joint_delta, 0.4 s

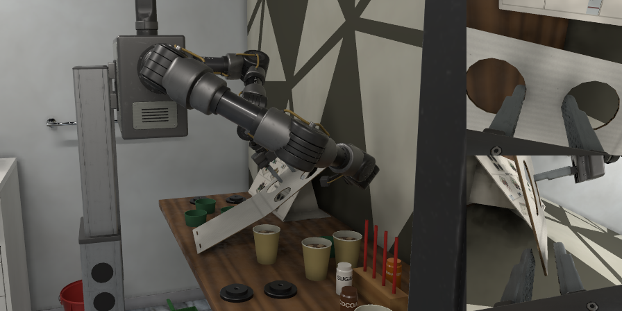R joints 57 35 -79 72 -17 50 102, 595 -90 273, 3 100 -5, -61 6 79, 24. L joints 90 5 -122 117 -73 -50 109, 504 77 202, 61 -7 -79, 79 -8 61, 44. Torso joints 887. Base. Camera -91 -1553 614, 24 95 -20, 97 -25 -1

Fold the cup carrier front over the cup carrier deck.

R499482498500507482503500 L498500499500501495499486 B500500500
